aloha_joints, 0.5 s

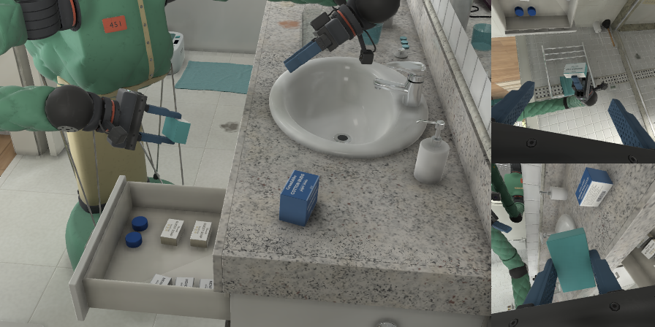R joints 89 70 -85 116 -48 37 -153, 733 -227 455, 29 87 -40, 16 -46 -88, 43. L joints 94 31 -76 78 140 -81 88, 839 2 572, -34 -75 -57, 68 -61 39, 101. Torso joints 564. Camera 1609 -745 1093, -63 51 -59, 63 78 1
[1.646, 0.542, -1.328, 1.369, 2.446, -1.416, 1.535, 0.92, 1.556, 1.223, -1.484, 2.026, -0.834, 0.642, -2.667, 0.39, 0.564]

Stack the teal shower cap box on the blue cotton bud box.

[1.592, 0.531, -1.289, 1.385, 2.509, -1.288, 1.614, 0.92, 1.350, 1.143, -1.267, 1.968, -0.520, 0.512, -2.991, 0.31, 0.566]
